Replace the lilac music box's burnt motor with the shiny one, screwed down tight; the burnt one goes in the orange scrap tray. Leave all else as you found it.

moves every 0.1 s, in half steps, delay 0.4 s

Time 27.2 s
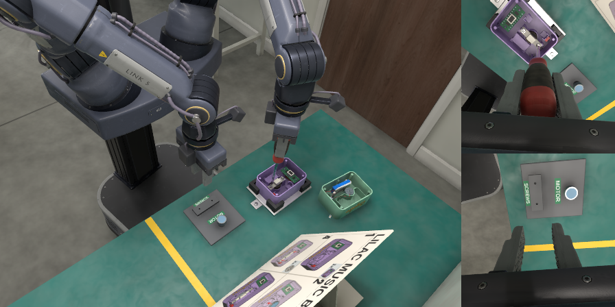C551 R489669363500600501563501423030e429560366 L533658375500600500469500405029e513565443

L498500502500626500500
L496498502500630500500
L496498502500628500500
L496498502498624500500
L497500504498626500500e534522510
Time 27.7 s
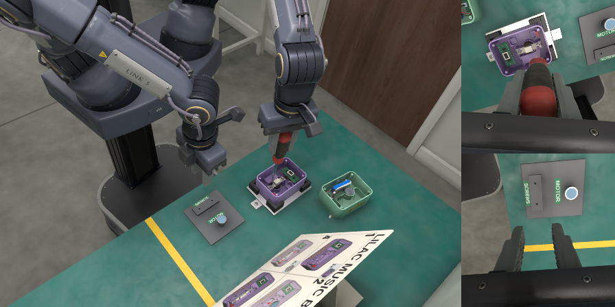C551 R489669363500600501563501423030e429560366 L533658374500600500401500486029e521568446

L497498504498628500500
L499500504500628498500
L499498504500628498500
L499498504500628500500
L499498504500626500500
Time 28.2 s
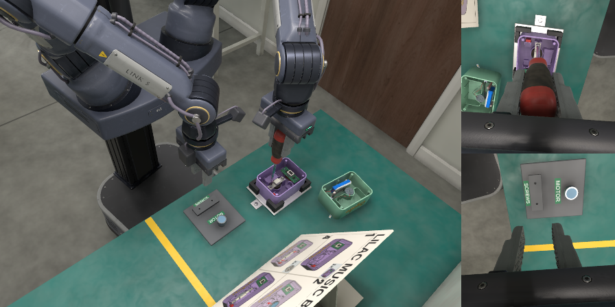C551 R489669363500600501563501423030e429560366 L532658375499600500444500583029e529572448

L501500504498626500500
L501500504498626500500
L501498506500626500500
L499498504500616500500
L498508502500572500500
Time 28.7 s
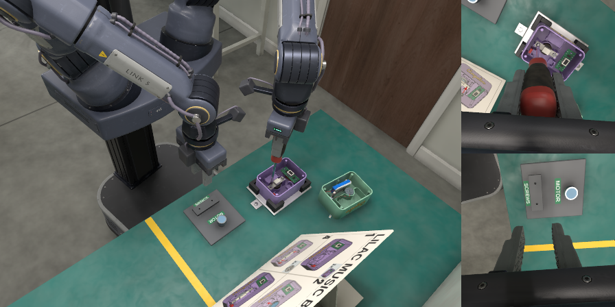C551 R489669363500600501563501423030e429560366 L532658375500600500551500586029e535576450

L500516502500516500500e512518497
L498512502500448500500
L496504502500400500500
L496504501500376500500
L496504501500370502500
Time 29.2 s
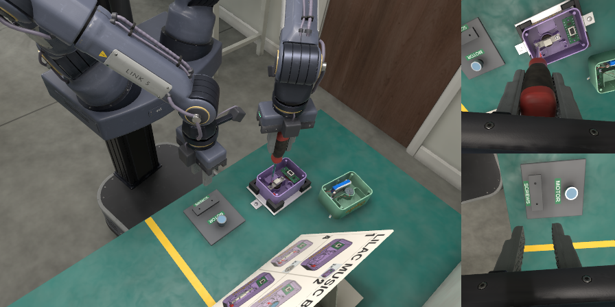C551 R489669363500600501563501423030e429560366 L532659375500600500599500517029e540581451

L498504500500370502500
L498504500500370502500
L498504500500372500500
L498504498500372500500
L498504500500368500500
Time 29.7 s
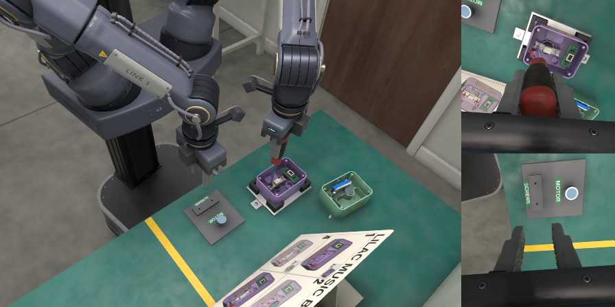C551 R489669363500600501563501423030e429560366 L532660375500600500548500588029e537578450

L500504500500370500500
L500504500500372500500
L500504500500372500500e478492489
L500504502500370500500
L502504502498368500500
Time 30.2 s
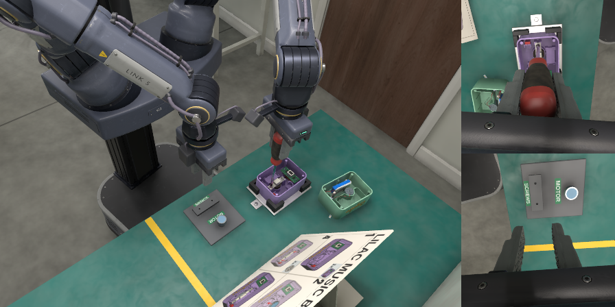C551 R489669363500600501563501423030e429560366 L532660375500600500442500581029e530573448

L502504502498370500500
L500504502500370500500
L501504504500370500500
L501504504500372500500
L501504504500370500500
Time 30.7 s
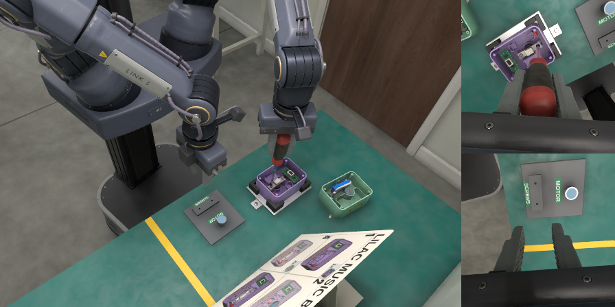C551 R489669363500600501563501423030e429560366 L532660375500600500400500494029e523569446

L499504504500370500500
L499504504500370500500
L499504504500372500500
L499504504500370500500
L497504504500370500500
